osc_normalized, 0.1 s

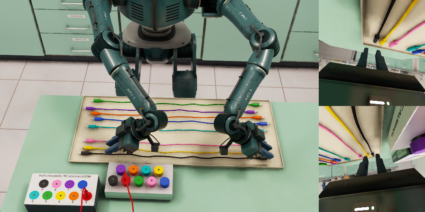R 578 -127 52, 1 -74 -68, 100 2 -1, 23. L 571 398 51, -2 74 -67, -100 -3 0, 23. Base. Camera 1359 78 1114, -68 -3 -74, -5 100 0

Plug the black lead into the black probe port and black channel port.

[0.000, 0.000, 0.000, 0.000, 0.000, 0.000, 0.59, 0.000, 0.000, 0.000, 0.000, 0.000, 0.000, 0.59, -0.007, -0.081, 0.000]
